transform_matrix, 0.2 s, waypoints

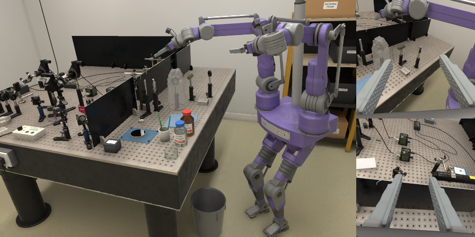R 536 -491 1211, 52 -71 -48, -75 -65 15, 45. L 362 84 1319, -12 -97 -23, -97 6 26, 80. Camera 1097 1045 1576, -35 -82 -45, -90 42 -6
right matrix: 0.416 -0.747 0.519 0.536 -0.279 -0.648 -0.709 -0.491 0.866 0.150 -0.478 1.211; gripper: 0.045
left matrix: 0.234 -0.965 -0.117 0.362 -0.251 0.057 -0.966 0.084 0.939 0.255 -0.229 1.319; gripper: 0.080

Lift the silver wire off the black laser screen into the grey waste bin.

right matrix: 0.520 -0.748 0.412 0.542 -0.445 -0.649 -0.617 -0.479 0.729 0.137 -0.671 1.188
left matrix: 0.234 -0.965 -0.118 0.362 -0.251 0.057 -0.966 0.084 0.939 0.255 -0.229 1.319
